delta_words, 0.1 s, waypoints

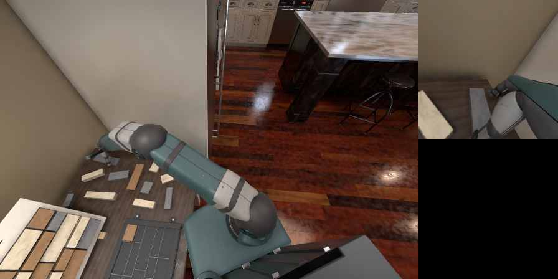R -553 724 427, -24 95 -20, -63 0 78, 63, tips 15 -6 124, 15 99 126, 7 44 74. Base. Camera 1573, 0 80 60, 100 0 0

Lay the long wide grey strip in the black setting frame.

R left 1 down 12 near 1 tipaway 4 ccw 7 tipright 4 close 1t500500500i500499500m500500500 B501500500
